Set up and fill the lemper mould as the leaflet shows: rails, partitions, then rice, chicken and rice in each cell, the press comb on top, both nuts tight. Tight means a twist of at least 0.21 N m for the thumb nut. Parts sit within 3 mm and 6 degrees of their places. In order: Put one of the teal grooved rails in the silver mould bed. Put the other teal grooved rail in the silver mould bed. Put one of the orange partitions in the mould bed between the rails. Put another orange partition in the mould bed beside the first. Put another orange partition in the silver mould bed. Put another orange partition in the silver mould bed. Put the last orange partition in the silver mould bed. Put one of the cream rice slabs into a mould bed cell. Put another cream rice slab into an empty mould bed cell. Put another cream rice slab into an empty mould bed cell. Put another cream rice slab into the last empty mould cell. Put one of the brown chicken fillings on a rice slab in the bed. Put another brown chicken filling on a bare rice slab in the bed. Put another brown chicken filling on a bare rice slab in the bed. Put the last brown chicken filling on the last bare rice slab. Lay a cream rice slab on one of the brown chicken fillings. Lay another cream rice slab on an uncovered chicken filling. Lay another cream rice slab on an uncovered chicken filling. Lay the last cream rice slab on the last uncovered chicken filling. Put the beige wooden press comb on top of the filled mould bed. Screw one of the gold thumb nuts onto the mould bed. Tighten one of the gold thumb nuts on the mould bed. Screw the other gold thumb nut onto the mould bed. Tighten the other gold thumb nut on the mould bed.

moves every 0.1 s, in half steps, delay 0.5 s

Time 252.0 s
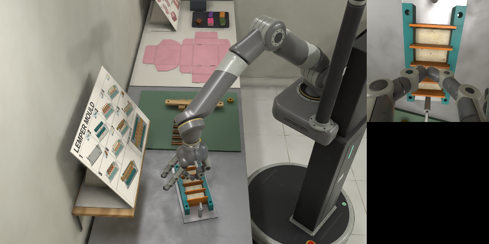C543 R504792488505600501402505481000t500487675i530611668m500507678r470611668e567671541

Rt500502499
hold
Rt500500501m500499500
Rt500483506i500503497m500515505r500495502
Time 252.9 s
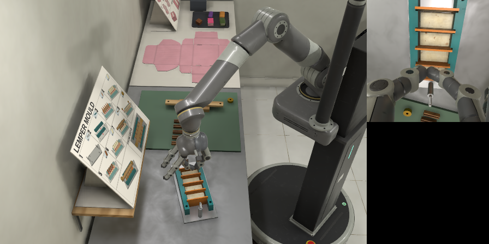C543 R504788494505600501402505481000t500486676i530611668m500507678r470611668e569668544

Rt500485495
Rt500491496
R499498504t500503498i500494500m500494499r500493500
R499494510t500511499i500488500m500488499r500488500
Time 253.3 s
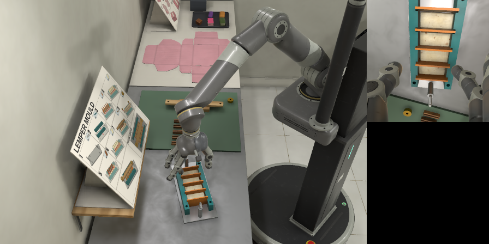C543 R504788494505600501402505481124t500427682i530593678m500574684r470594676e569668544

R501490525500498500500i500488500r500488500
R500492550500494500500t500509499i500489499m500490499r500489499
R500496577500488500500t500508500i500489500m500489500r500489500
R498498606499478502500t500507500i500489500m500488500r500488500
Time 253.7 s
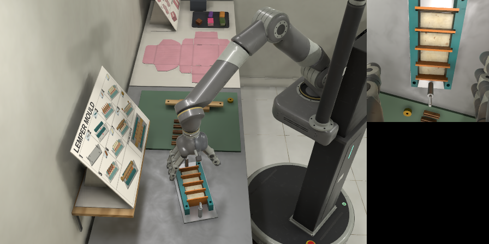C543 R504788494505600501402505481152t500408677i530590678m500590679r470591678e569668544

R497496622499468502500t500507500i500488500m500488500r500488500
R498496629500462500500t500507499i500488500m500488500r500488500
R498498629500458500500t500507499i500488500m500488500r500488500
R499500631500454500500t500508499i500489500m500489500r500489500
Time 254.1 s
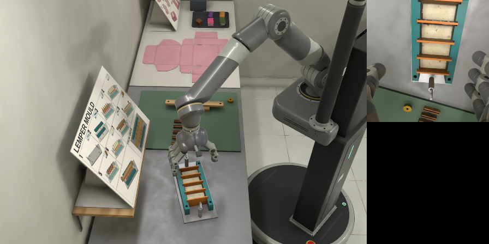C543 R503787505505600501403505476129t500422676i530573678m500574678r470573678e570665550

R499500631499450502500t500509500i500495500m500495500r500495500
R497500630499448502500t500510500i500496500m500496500r500496500
R497500630500448500500t500511500e513492554
R497504630500448500500t500501500
